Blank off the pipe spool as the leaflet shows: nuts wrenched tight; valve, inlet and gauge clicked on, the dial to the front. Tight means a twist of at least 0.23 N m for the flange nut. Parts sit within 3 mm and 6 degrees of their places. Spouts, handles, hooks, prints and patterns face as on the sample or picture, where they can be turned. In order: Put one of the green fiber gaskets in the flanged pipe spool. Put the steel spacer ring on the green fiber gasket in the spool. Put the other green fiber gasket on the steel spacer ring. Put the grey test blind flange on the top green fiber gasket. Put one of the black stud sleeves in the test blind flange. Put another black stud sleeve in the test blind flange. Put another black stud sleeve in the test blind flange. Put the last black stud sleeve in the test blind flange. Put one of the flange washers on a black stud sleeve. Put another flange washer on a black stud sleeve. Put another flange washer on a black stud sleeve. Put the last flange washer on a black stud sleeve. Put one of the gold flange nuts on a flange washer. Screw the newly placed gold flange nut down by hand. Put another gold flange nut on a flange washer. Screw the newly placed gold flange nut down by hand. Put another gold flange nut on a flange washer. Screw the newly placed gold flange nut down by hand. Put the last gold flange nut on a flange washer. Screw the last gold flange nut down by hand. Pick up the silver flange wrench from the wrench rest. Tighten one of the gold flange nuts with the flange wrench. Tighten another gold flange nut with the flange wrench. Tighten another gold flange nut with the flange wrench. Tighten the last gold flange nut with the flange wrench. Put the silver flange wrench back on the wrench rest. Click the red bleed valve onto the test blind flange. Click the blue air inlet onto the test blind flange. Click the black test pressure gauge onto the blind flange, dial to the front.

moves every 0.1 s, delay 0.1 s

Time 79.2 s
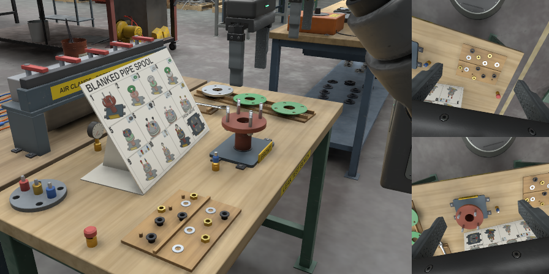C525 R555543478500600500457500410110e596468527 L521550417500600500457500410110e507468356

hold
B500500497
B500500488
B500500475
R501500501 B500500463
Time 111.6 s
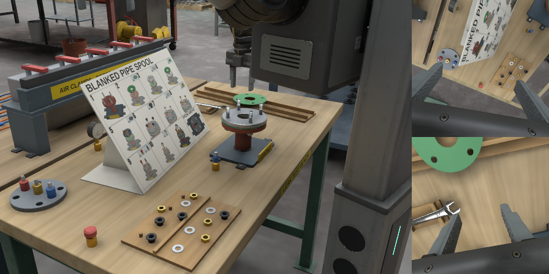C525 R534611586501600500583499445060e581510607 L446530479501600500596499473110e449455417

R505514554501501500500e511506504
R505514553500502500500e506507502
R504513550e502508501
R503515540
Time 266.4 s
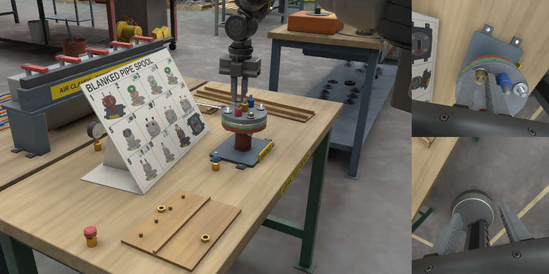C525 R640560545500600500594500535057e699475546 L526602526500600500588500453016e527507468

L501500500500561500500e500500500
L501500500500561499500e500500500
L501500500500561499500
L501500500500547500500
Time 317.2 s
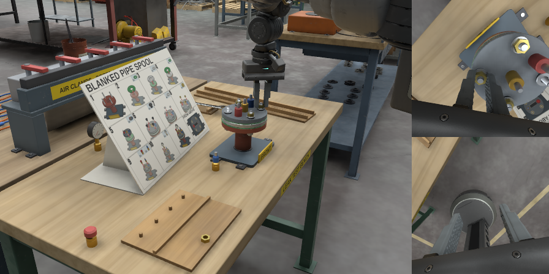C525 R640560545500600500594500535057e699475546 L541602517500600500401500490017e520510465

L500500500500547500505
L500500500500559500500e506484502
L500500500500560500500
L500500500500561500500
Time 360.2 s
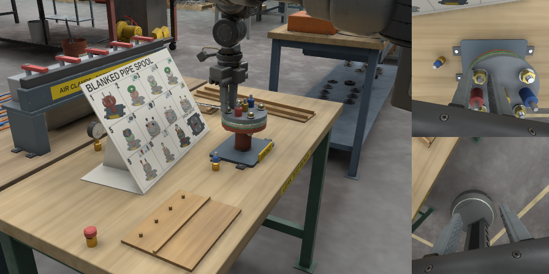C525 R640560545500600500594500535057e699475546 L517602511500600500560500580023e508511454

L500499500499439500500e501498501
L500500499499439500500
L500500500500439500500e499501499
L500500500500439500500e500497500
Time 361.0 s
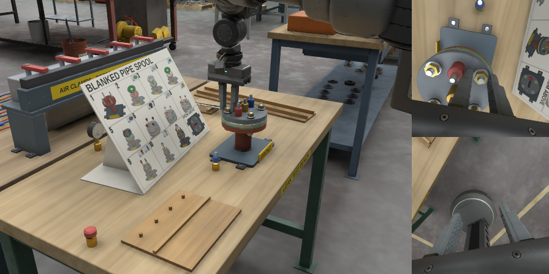C525 R640560545500600500594500535057e699475546 L517602511500600500411500545023e508511455

L500500500500443500500e500500500
L500500499500463500500
L500499500500485500496
hold
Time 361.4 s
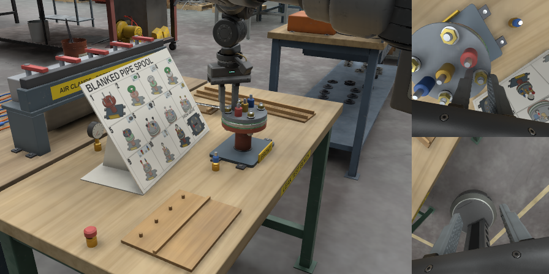C525 R640560545500600500594500535057e699475546 L517602511500600500404500473023e508511455

hold
L500500500500500500496
hold
L501500500500500499496
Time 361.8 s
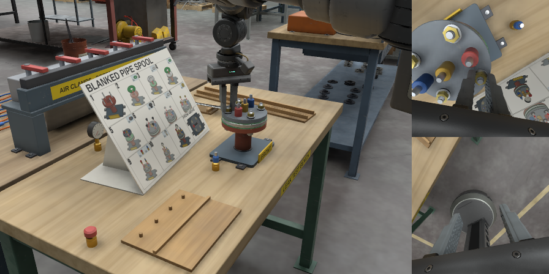C525 R640560545500600500594500535057e699475546 L517602511500600500405500470017e508511455

hold
hold
L501500500500504500500
L501500500500524500500e503491502
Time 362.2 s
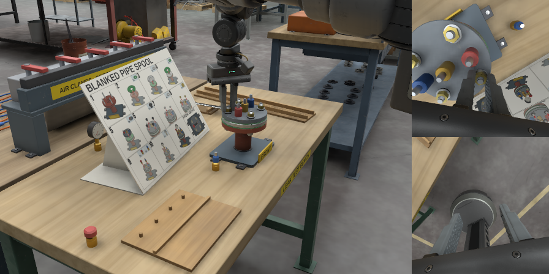C525 R640560545500600500594500535057e699475546 L517602511500600500405500470016e508511455

L501500500500546500505
L501500500500558500500
L501500500500560500500
L501500500500561500500e507483503
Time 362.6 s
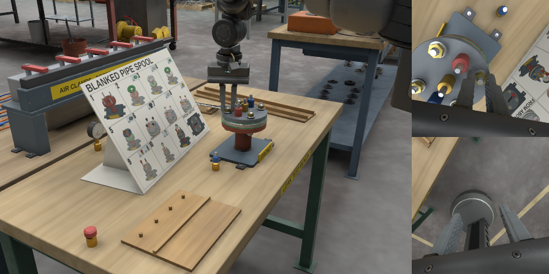C525 R640560545500600500594500535057e699475546 L517602511500600500403500523016e509507455

L501500500500561500500e505488502
L501500500500561500500e501496500
L501500500500560500500
L501500500500560500500e500500500
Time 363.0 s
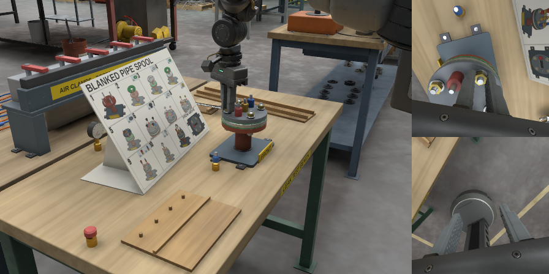C525 R640560545500600500594500535057e699475546 L517602511500600500455500589016e511503456

L501500500500560500500e498504499
L501500500500561500500
L501500500500560500500e499500499
L501500500500560500500e498500498
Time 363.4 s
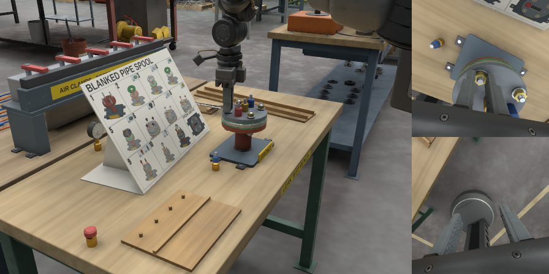C525 R640560545500600500594500535057e699475546 L517603511500600500538500592016e511503457

L501500500500560499500e499500499
L501500500500561499500e500500500
L501500500500561500500e499501499
L501500500500560500500e499500499
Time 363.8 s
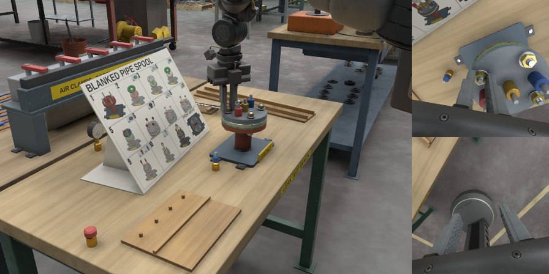C525 R640560545500600500594500535057e699475546 L517603511500600500595500531016e511503457

L501500500500561500500e500499500
L501500500500561499500e499499499
L501500500500561499500e498503499
L501500500500561500500e499501499
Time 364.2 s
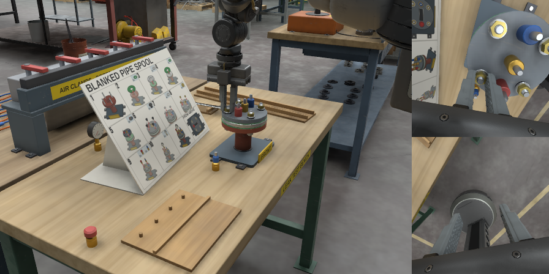C525 R640560545500600500594500535057e699475546 L517603511500600500585500448016e511502457

L501500500500556500500e500500500
L501500500500537500500
hold
hold
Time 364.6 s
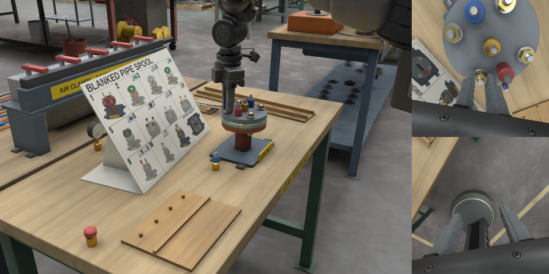C525 R640560545500600500594500535057e699475546 L517603511500600500529500404016e511503456

hold
L501500500500500500510
L501500500500500500508
hold
hold
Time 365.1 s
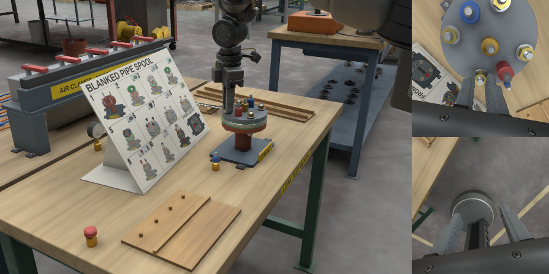C525 R640560545500600500594500535057e699475546 L517603511500600500526500403023e511503457

hold
hold
L499493499
L499481499
L499472496500496500500
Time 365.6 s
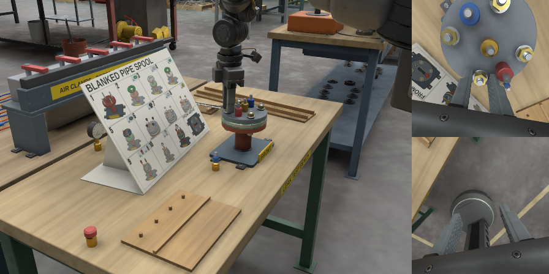C525 R640560545500600500594500535057e699475546 L517602511500600500526500404024e511502456

L498468488500489500500
L496471478500479500500
L494476468500470499500
L492480462500465499500
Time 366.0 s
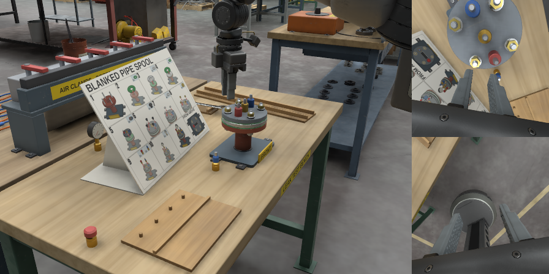C525 R640560545500600500594500535057e699475546 L517590506500600500541501409024e507494450

L492481461499464500500
L492480462499464500500
L493480462499463500500
L493480461500463500500e483485463
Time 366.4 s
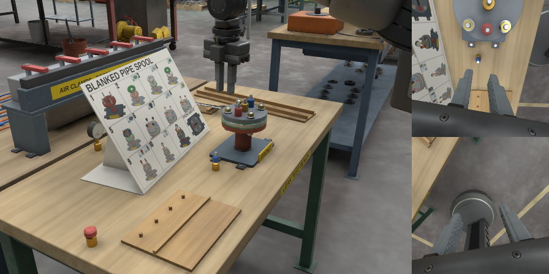C525 R640560545500600500594500535057e699475546 L514582491500600500580500440024e497490436

L493480460500463500500e487480462
L493481460499463499500e488483462
L493481461499463499500e491484463
L492481462499463500500e493482462
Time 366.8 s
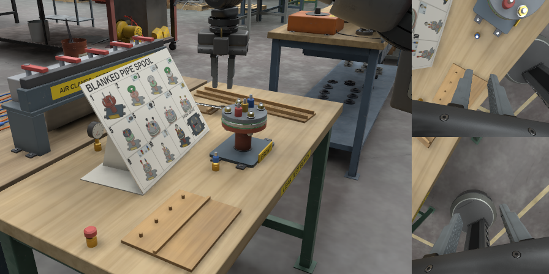C525 R640560545500600500594500535057e699475546 L511573474500600501599500489024e491484420

L493480462499462500500e493485460
L493480462499463500500e493490460
L493481462500464500500e497488459
L494484467500469500500e501485464
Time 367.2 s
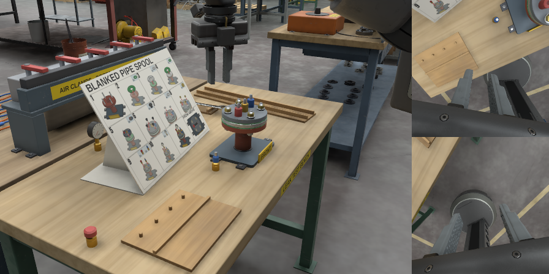C525 R640560545500600500594500535057e699475546 L509565458500600500591500541024e488478403

L496487475499476500500
L498492486499486500500
L499497495499494500500
hold
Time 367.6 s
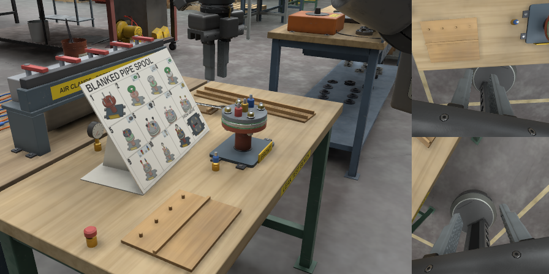C525 R640560544500600500594500535057e699475546 L507560447500600500571500570024e489474391

hold
hold
B501500501
B506500509
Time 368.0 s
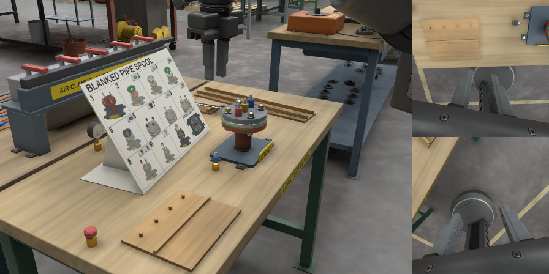C525 R640560545500600500594500535057e699475546 L507560447500600500570500571024e489474391

B517500523
L498501501 B529501539
R494501503 L495502502 B539502553
L494503502 B547503563
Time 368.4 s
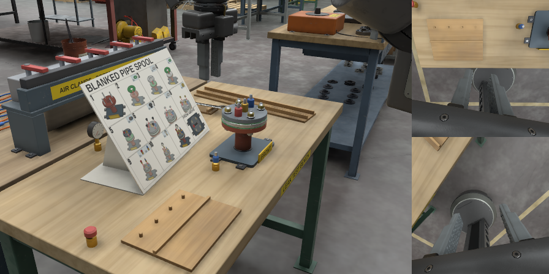C525 R629559549499600500591500541057e687475554 L502559444499600500566501575024e486474388

B551503568
L499501498 B552503569
B550503567
B545503561
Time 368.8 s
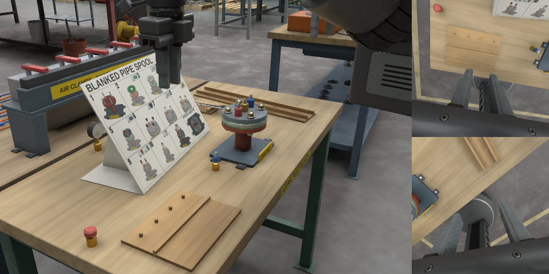C525 R585560561500600500581500558057e643475577 L482560433500600500550500587024e479474374

B537502550
B527501536
B516501520
R506499499 L504497500
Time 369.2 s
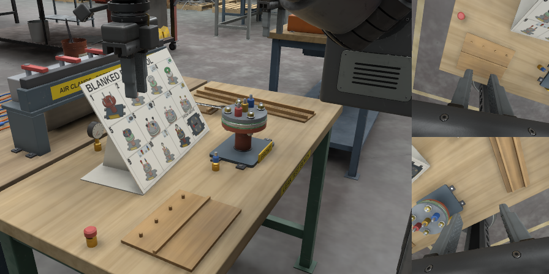C525 R551560564501600500572500570057e606475589 L469560421501600500536500593024e476474362

R506499500 L504497501
hold
hold
hold
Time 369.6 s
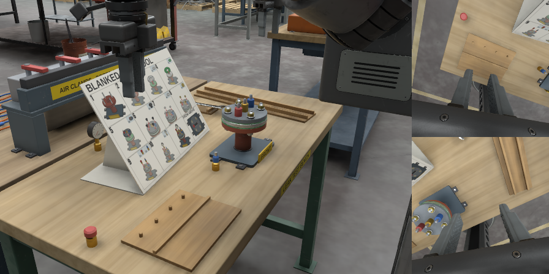C525 R551560564500600500571500571057e604475590 L470559421500600500535500594024e476474362

hold
hold
hold
L502499500
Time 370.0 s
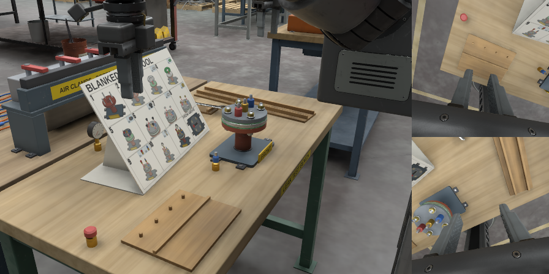C525 R550560564500600500571500571057e603475590 L469560421500600500535500594024e476474362

hold
R499501500500501500477 B500500500
R496504502500506500500
R492508505500513500500
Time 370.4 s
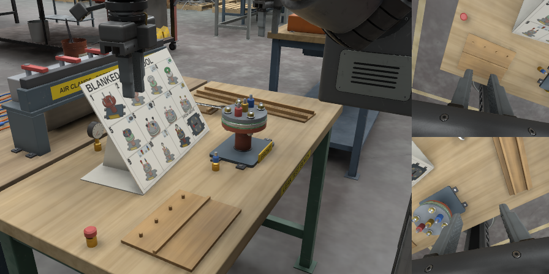C525 R550560564500600500571500570057e603475590 L469560421500600500535500594024e476474362

R486515510500523500500
R481520514500532500500
R479523515500536500500
R477524516500538500500e480514501
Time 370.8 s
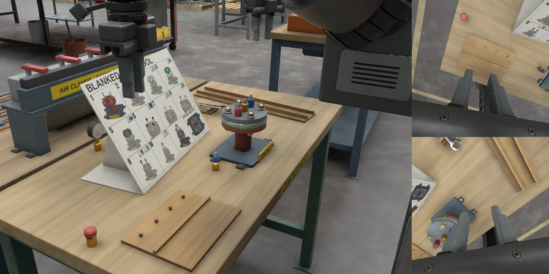C525 R545565568500600500589500546034e599479590 L469560421500600500535500594024e476474362

R478524515500538500500e480514500
R479523515501537500500e481515500
R479523515501537501500e481517500
R478523515500537501500e481519500
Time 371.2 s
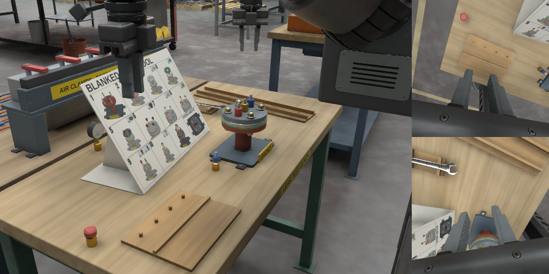C525 R536576574501600500600499494034e590486590 L469560421500600500535500594024e476474362

R478524515500538501500e481519499
R478524515500537500500
R478523515500537500500
R478523515500537500500
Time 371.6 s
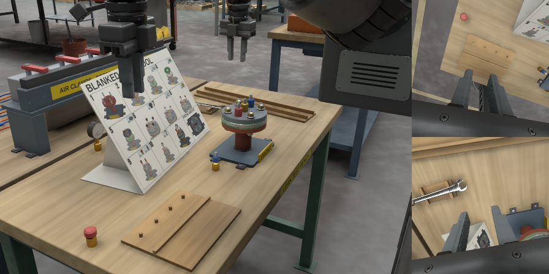C525 R526585580501600500583499444034e582493590 L469560421500600500535500594024e476474362

R479523515501537501500
R479524516501537500500
R479523516500537500500
R478523515500537500500e477522490
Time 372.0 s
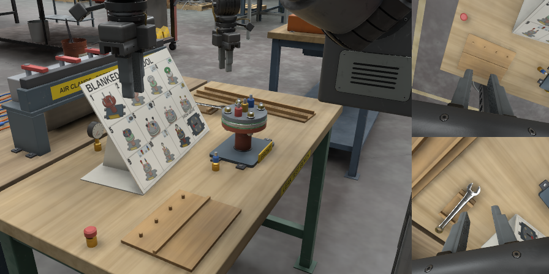C525 R517595586501600500542500409034e573503588 L469560421500600500535500594024e476474362

R478523514501537501500e478521489
R478523515501537501500e477523487
R479523514500536500500e474526483
R481522514500534500500e475526480
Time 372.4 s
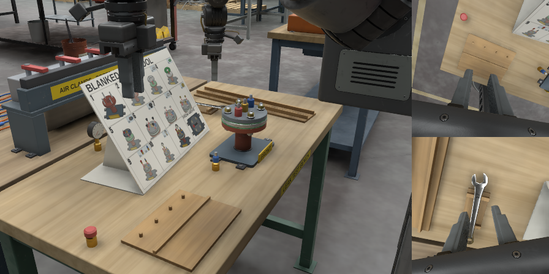C525 R508605592500600500490500401034e564512583 L469560421500600500535500594024e476474362

R486520510501524500500
R492517506501514500500
R497511502
hold
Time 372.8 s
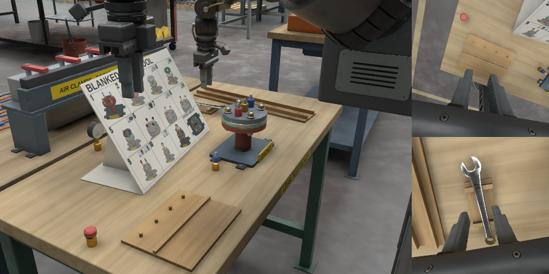C525 R502613596501600500455500411034e555522575 L469560421500600500535500594024e476474362

R500500500500500501500
hold
hold
R501512500500499500500
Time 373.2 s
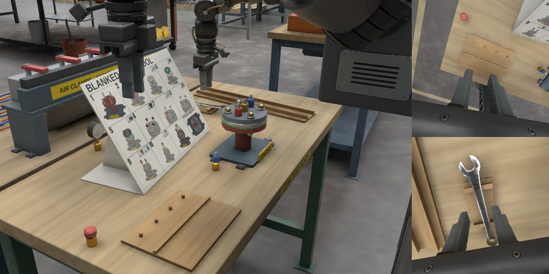C525 R502614597500600500454500411034e555523575 L469560421500600500535500594024e476474362

R501524500
R502532499500499500500
R501533500500499500500
R501529500
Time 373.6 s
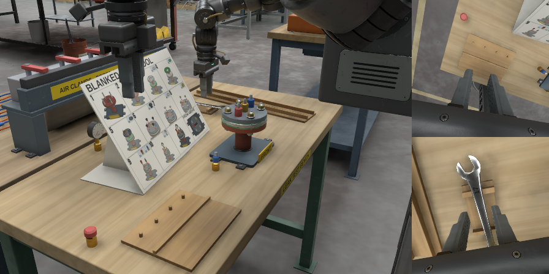C525 R502622596500600500455500411034e553528573 L469560421500600500535500594024e476474362

R500521500501499500500
R500511500
hold
hold
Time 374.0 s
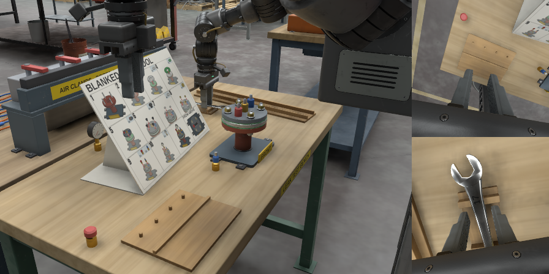C525 R502632596501600500456500410034e551536569 L469560421500600500535500594024e476474362

R500499500500500500466
hold
R500500500
hold
hold
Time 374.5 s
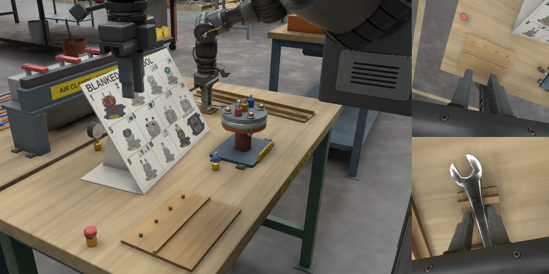C525 R502632597500600500456500410018e551536569 L469560421500600500535500594024e476474362

hold
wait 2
R500488500
R500476497
R501465486
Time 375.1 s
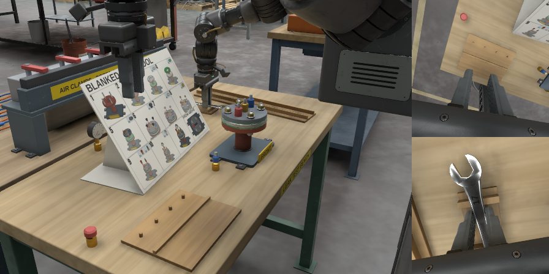C525 R502631596501600500456501410017e552535570 L469560421500600500535500594024e476474362

R503463472e518469522
R504464464e517469518
R504471463
R502485473
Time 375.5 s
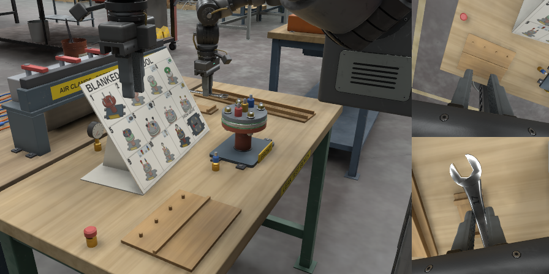C525 R503616587500600501456501410017e558523578 L469560421500600500535500594024e476474362

R501499486
hold
R500502499
hold
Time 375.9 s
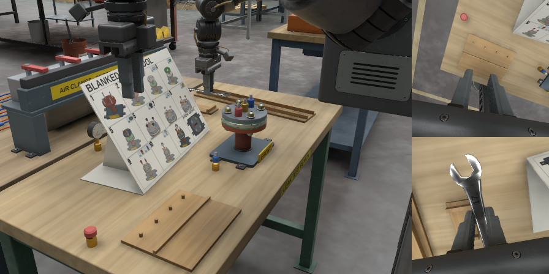C525 R504613580501600500456501410017e559521579 L469560421500600500535500594024e476474362

hold
hold
hold
B499500500
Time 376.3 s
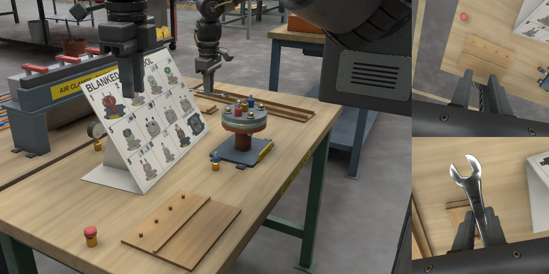C525 R504613580501600500456500410017e559521579 L469560421500600500535500594024e476474362

B490500500
B475500500
B461500500
B453500501
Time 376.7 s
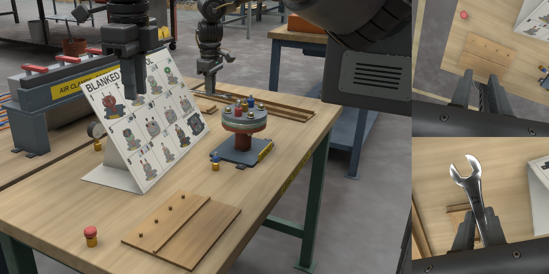C525 R507615578501600500456500410017e564521577 L471561420501600499535500594024e480474360

B453500501
B462500501
B479500500
hold
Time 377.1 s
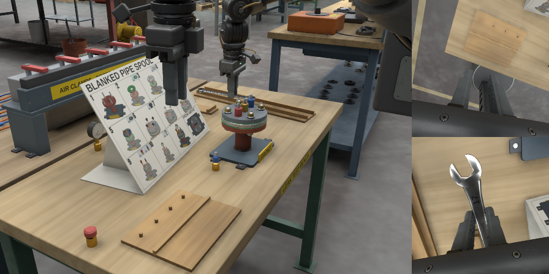C525 R526612568500600501456500410017e580521568 L492559408499600500535500594024e496474351

hold
hold
hold
hold
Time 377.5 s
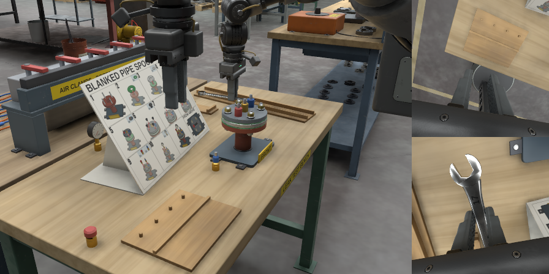C525 R524615568501600500456500410017e581521567 L489561409501600499535500594024e497474350

hold
hold
hold
hold
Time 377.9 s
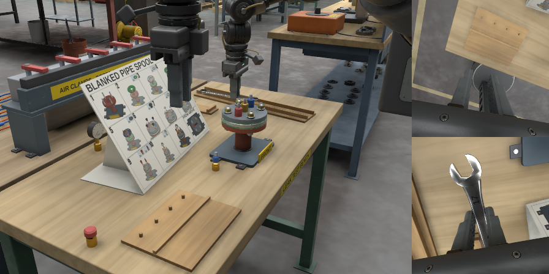C525 R526613568500600500456500410017e581521567 L491560408500600500535500594024e497474350

hold
R502486499
R500476500500499501500e503482504
R498471501500493501500e503475502
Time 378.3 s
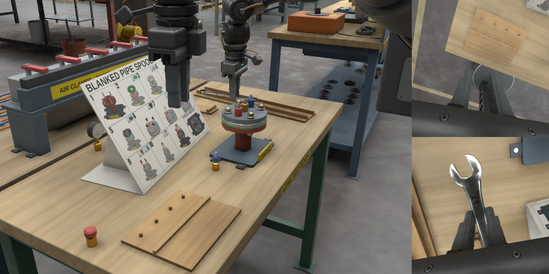C525 R526612568501600500456500410017e581520568 L491560409500600500535500594024e497474350

R498475501500484500500e499475498
R497483502500475500500
R497492502500468500500
R497498502500465500500
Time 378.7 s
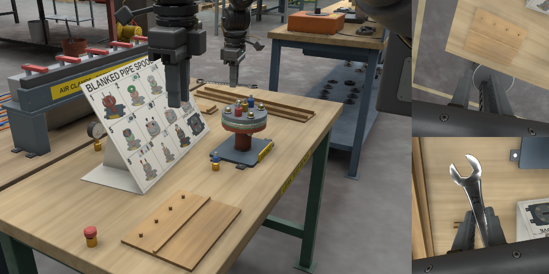C525 R525602568500600500475500403017e582510568 L491560409500600500535500594024e497474350

R497498502501465500500
R497499501501464500500
R498498500500464500500
R499498498500464500500
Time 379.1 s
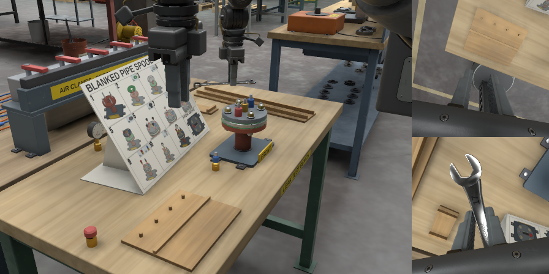C525 R523602569500600500525500403017e580508566 L491560409500600500535500594024e497474350

R499498498500464500500
R500498497500464500500
R501498496500465500500
R501498495500465500500e502497501
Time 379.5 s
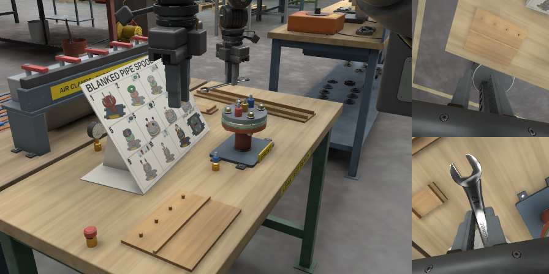C525 R523601568500600500570500428017e579505565 L491560409500600500535500594024e497474350

R501498494500465500500e501501501
R502499494500464500500e502497501
R502498494500464500500e501495500
R502498494500464500500e502497501
